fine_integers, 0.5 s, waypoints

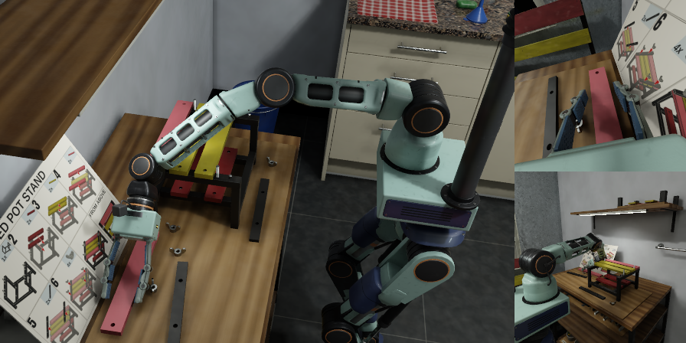R 645 445 40, -2 81 -59, 100 3 0, 61. Base. Camera 279 1202 1064, 9 -77 -64, -99 -16 5
64550,44521,4018,-16304,-16755,-8344,6102,0,0,0

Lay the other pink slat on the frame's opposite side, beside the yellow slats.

64560,44585,3371,-16316,-16766,-8365,3300,-17,24,0
